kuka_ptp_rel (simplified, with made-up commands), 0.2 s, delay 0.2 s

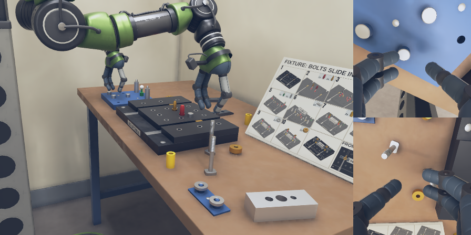R joints 2 -14 116 -39 -92 -106, 381 -299 173, 0 0 -100, -17 99 0, 26, tips 0 -22 146, 12 21 146, -12 21 146. L joints 40 -16 101 40 -94 77, 320 328 74, 0 -1 -100, 45 -89 1, 33, tips 0 26 146, 12 -24 147, -12 -24 146. Torso joints 795. Base. Camera -80 -953 413, 46 83 -33, 88 -47 5

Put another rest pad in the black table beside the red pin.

R: GRIP(26.7)
